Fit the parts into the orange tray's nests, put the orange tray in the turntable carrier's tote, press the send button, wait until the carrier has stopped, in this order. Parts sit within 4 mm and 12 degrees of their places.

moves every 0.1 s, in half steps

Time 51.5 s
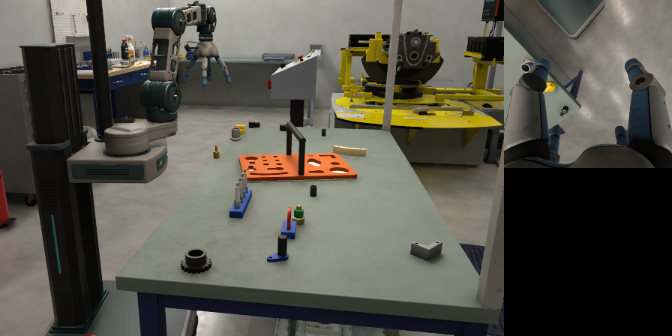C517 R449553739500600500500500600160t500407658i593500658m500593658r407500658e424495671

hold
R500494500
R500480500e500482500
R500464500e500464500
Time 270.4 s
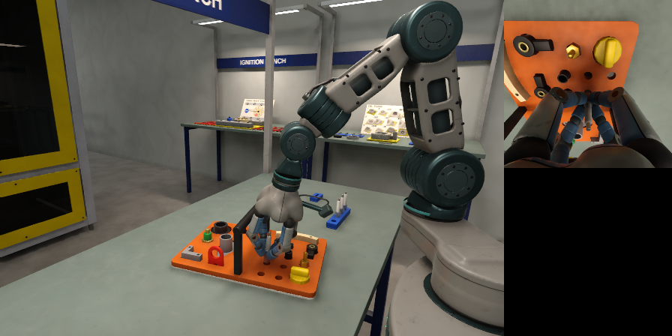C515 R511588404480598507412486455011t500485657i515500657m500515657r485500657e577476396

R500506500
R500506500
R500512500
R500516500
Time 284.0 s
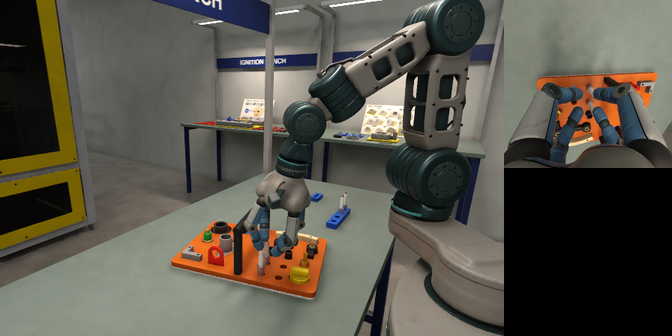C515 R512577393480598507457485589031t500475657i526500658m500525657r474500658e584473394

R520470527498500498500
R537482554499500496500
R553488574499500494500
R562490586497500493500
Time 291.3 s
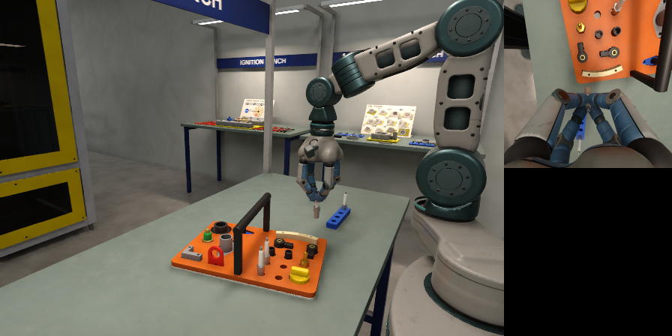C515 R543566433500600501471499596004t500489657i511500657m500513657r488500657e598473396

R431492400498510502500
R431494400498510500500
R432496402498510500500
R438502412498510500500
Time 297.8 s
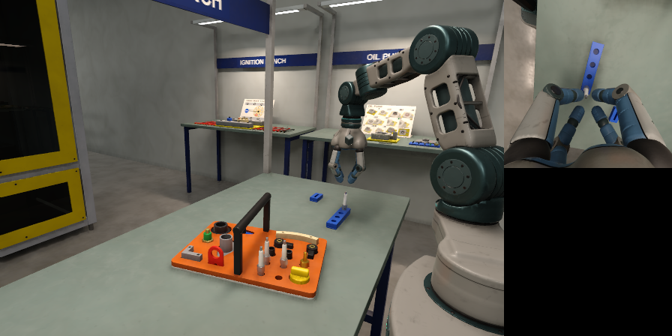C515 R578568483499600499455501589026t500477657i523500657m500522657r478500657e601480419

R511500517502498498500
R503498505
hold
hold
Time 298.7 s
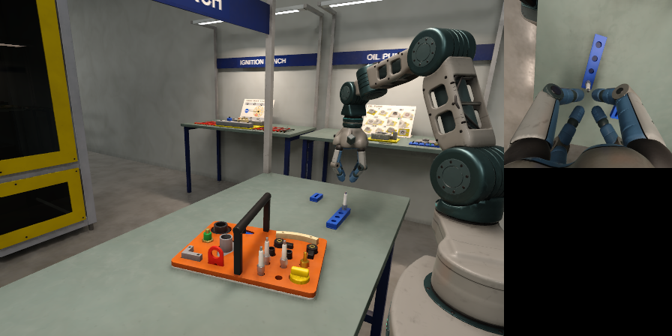C515 R579568486500600500454500589026t500477657i523500657m500522657r478500657e601480420

R498532500t500504498i492500497m500493497r507500497
R498552500t500501500i498500499m500499500r502500499
R498562500i502500501m500501501r498500501
R500564498
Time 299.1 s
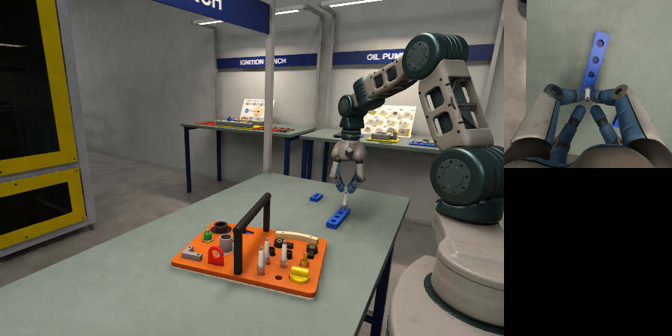C515 R579579486500600500454500589022t500479657i520500656m500520657r480500656e600482423

R500556498t500499501
R500544500e503516515
R500532500
hold
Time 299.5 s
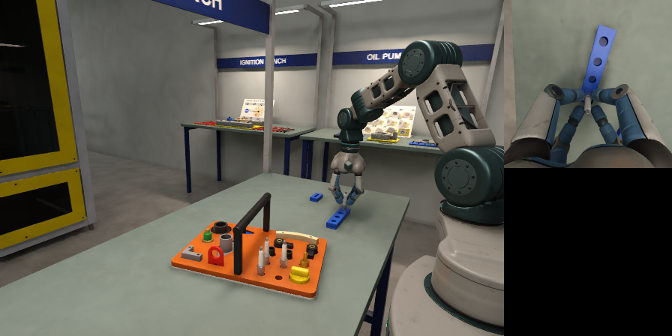C515 R579587485500600500454500589024t500478658i522500657m500521657r478500657e600485427

R498504500
hold
hold
hold
Rt500505500i495500500m500495500r505500500
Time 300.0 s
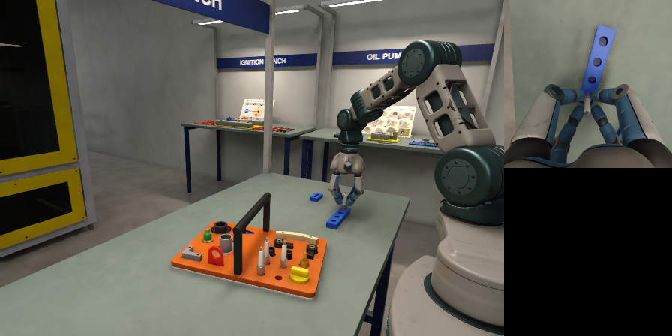C515 R579588485500600500454500589024t500478658i522500657m500521657r478500657e599485427

hold
Rt500505500i495500500m500495500r505500500
Rt500505500i495500500m500495500r505500500
Rt500505500i495500500m500495500r505500500
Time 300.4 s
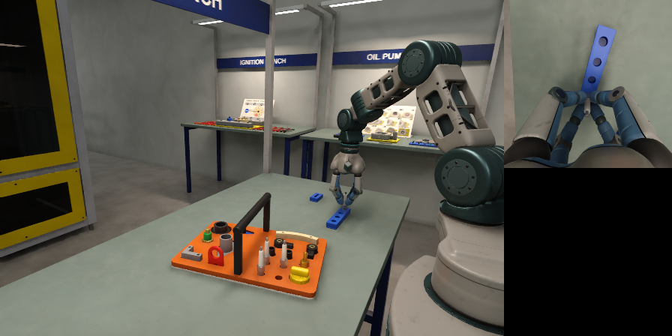C515 R579588485500600500454500589012t500485658i516500658m500515658r484500657e599485427

Rt500505500i495500500m500495500r505500500
Rt500506500i495500500m500495500r505500500
Rt500500499i497500500m500500499r500500499
Rt500506496i491500495m500491495r509500495
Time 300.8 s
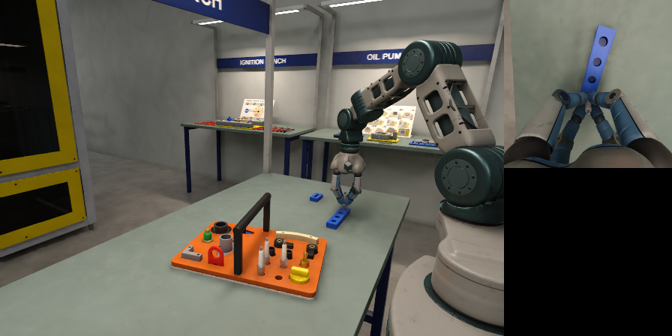C515 R579587485500600500454500589008t500487658i513500658m500514658r486500658e599485427

R500502500t500511493i483500490m500482489r517500490
Rt500514492i481500488m500479488r520500488
Rt500511495i485500491m500484491r516500491
Rt500510495
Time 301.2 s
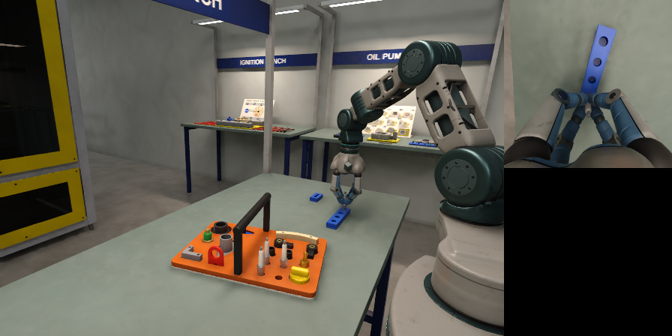C515 R579588485500600500454500589005t500488657i512500657m500512657r487500657e599485427

hold
hold
R500480500
R500458500
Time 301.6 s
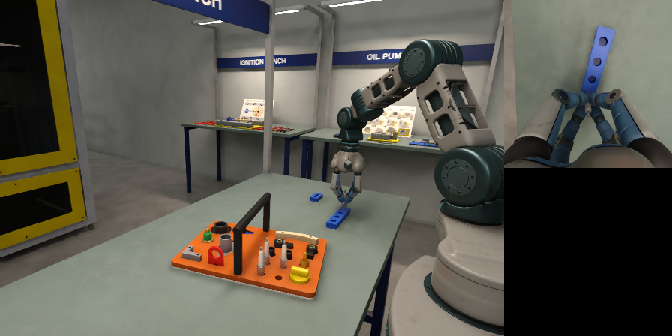C515 R579585486500600500454500589005t500488657i512500657m500512657r487500657e600485427

R498430498
R495412493
R485410476t500511494m500483490r517500490
R471422456500504500500t500512493i482500489m500481489r519500489
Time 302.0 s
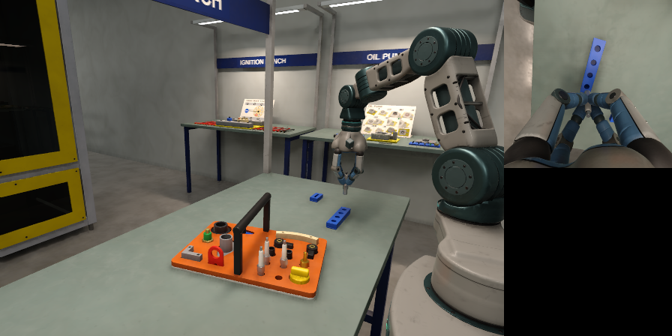C515 R577568482500600501455499589005t500488657i512500657m500512657r487500657e601480419

R453452428500506500500t500513492i480500487m499479487r521500487
R437480406498508500500t500514492i479500486m499478486r522500486
R428496391498510500500i479500487r522500487
R424500386498510500500i480500487
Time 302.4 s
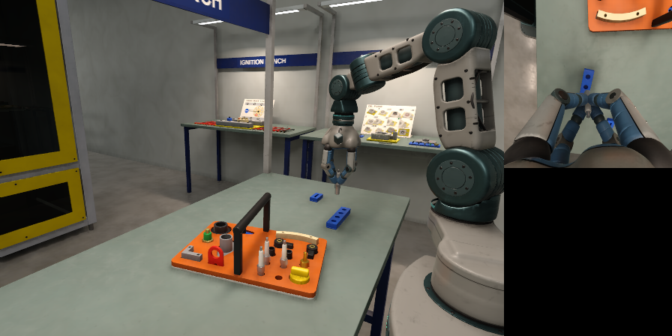C515 R564564463500600501461499592005t500488657i511500657m500512657r487500657e600475406

R422500382498510500500
R422500382498510502500e505494460
R424500382498510502500
R426500383498510502500
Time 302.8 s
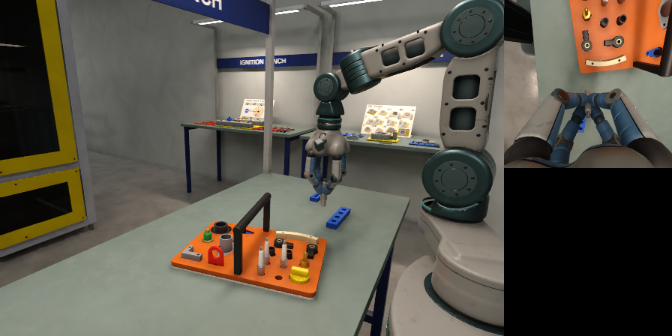C515 R548563438500600501467499595005t500488657i511500657m500512657r487500657e601473397

R422502384498510500500
R420502383498510500500
R422500382498510502500
R424500382498508502500
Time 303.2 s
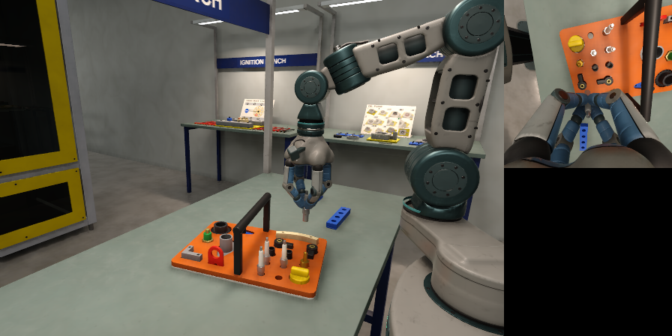C515 R534564417500600501474499596005t500488657i511500657m500512657r487500657e598473394

R425500386498508500500
R431502396498508500500
R445506416498508502500
R461512438m499478486
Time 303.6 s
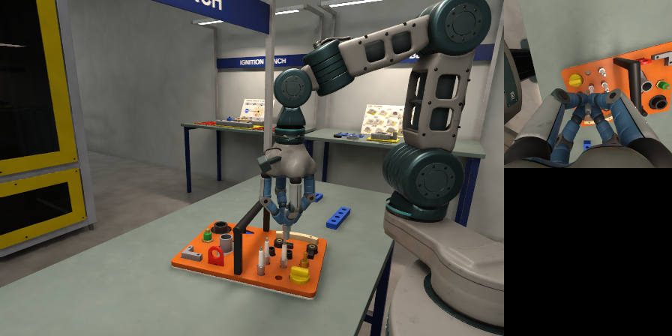C515 R520564396501600501480500598005t500488657i511500657m500512657r487500657e587473394

R476524464500502502500m499478486
R486538482500502500500t500511495i483501490m499481489r519501489
R495554493t500510495i485501491m499483490r517501490
R500562498t500511494i483501490m499481489r519501489
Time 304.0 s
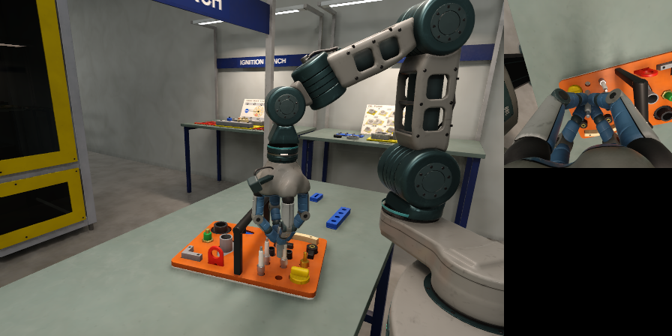C515 R516572391501600501481500598005t500488657i511500657m500512657r487500657e580473393

R500554500t500513493i480501488m498479487r521501487
R500540500t500514492i479501487m498478486r522501486
R500522500m498478486
Rm498478486
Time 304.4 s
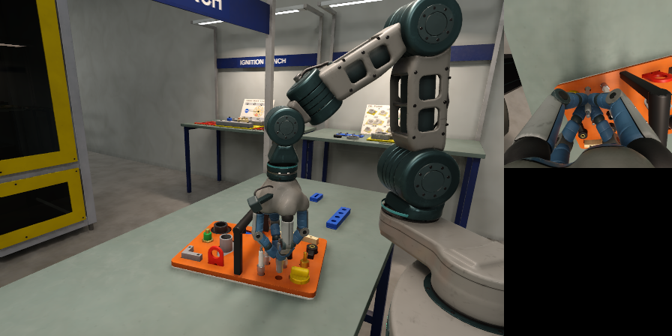C515 R516581391500600500481500598005t500488657i511500657m500512657r487500657e575473393

Rt500511494i483501489m498481489r519501489
Rt500509495i486501491m498484491r516501491
Rm498484491r516501491
Ri486501492m498484491r516501491
Rm498484491r516501491
Ri485501492m498484491r516501491
Ri485501492m498484491r516501491
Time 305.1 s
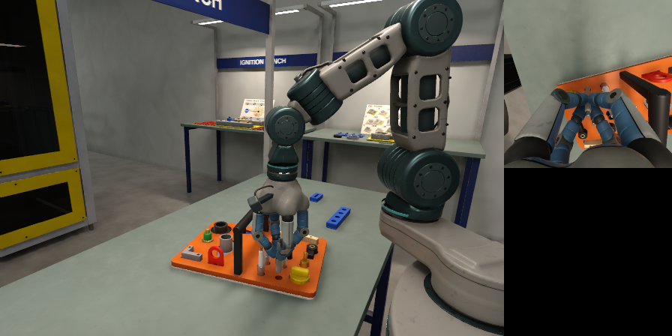C515 R516581391500600500481500598005t500488657i512500657m500512657r487500657e575473393

R500506500i485501492m498484491r516501491
R502518500500500502500i485501492m498484491r516501491
R502522500m498484491r516501491
R500514500m498484491r516501491
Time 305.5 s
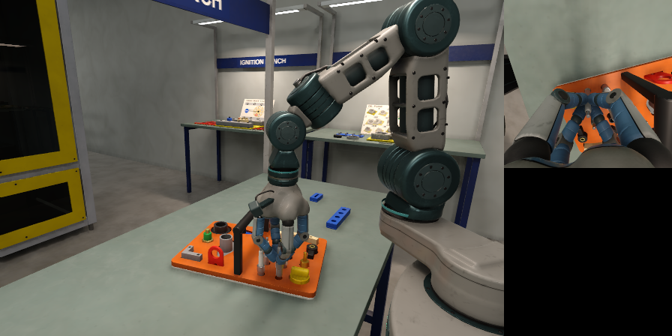C515 R517584391499600500481500598005t500488657i512500657m500512657r487500657e573473393

R500508500i484501491m498483490r517501490
R500506500i484501491m498483490r517501490
R500510500i484501491m498483490r517501490
R500514500i484501491m498483490r517501490
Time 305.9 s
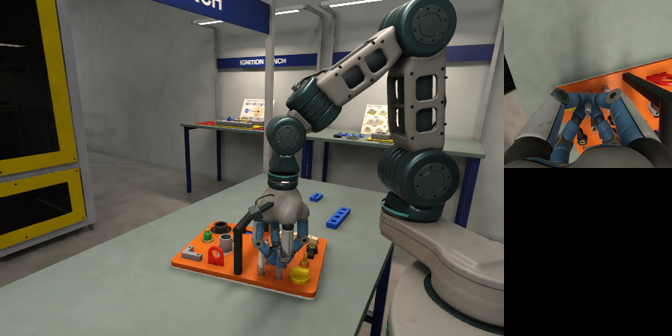C515 R517586391499600500481500598005t500488657i512500657m500512657r487500657e572474393

R500514500i484501491m498483490r517501490
Rt499510495i484501491m498483490r517501490
Rt499510495i484501491m498483490r517501490
Rt499510495i484501491m498483490r517501490
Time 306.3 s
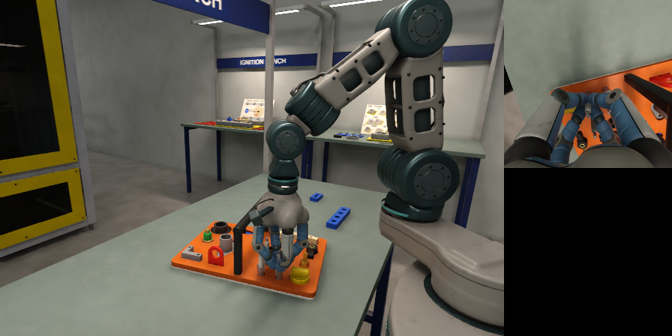C515 R517587391499600500481500598005t500488657i512500657m500512657r487500657e571474393

Rt499510495i484501491m498483490r517501490
Rt499510495i484501491m498483490r517501490
Rt499510495i484501491m498483490r517501490
Rt500507496i488501493m498487493r513501493
Rt500503499i496500498m499496498r504500498
Rt500499500i501500500m500501500r499500500
Rt500497500i503500500m500503500r497500500
Rt500495500i505500500m500505500r495500500
Rt500490500i510500500m500509500r491500500
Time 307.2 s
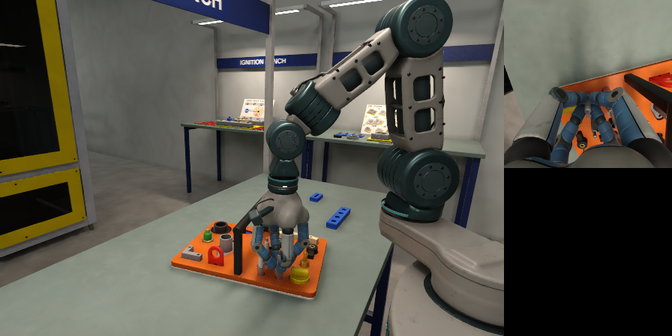C515 R517587391499600500481500598011t500485657i515500657m500515657r484500657e571474393

Rt500492500i508500500r493500500
Rt500495500m500505500
hold
hold
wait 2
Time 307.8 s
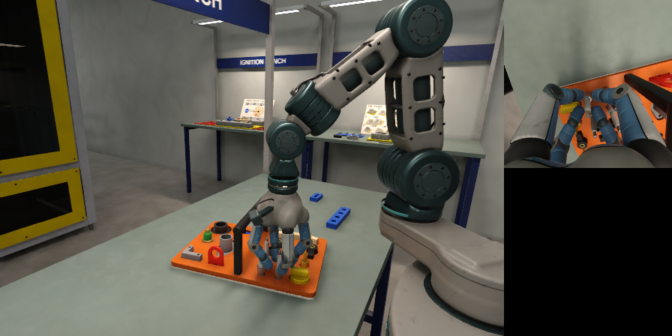C515 R517587391499600500481500598026t500477657i522500657m500522657r477500657e571474393

R500482500
R500464500
R500446500
R500440500
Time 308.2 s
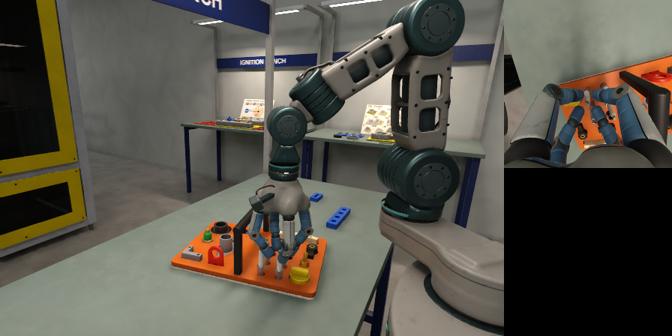C515 R517579391499600500481500598026t500477657i522500657m500522657r477500657e576473393

R499448504502500502500
R500460508503498507500
R499472520507494516500
R499478533510490527500
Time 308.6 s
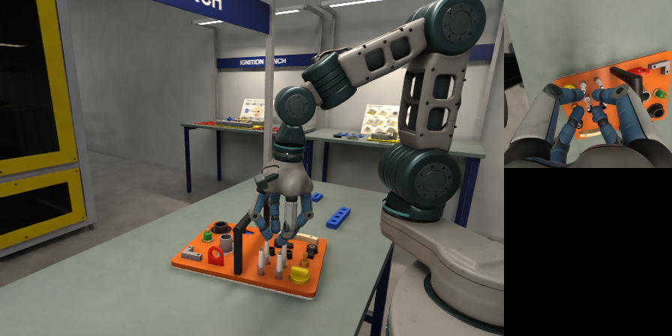C515 R516571394490599503478495597026t500477657i523500657m500523657r477500657e585473394

R499482541515488534500
R498482545516486539500
R498480547518486539500e576500509
R498480547518488539500
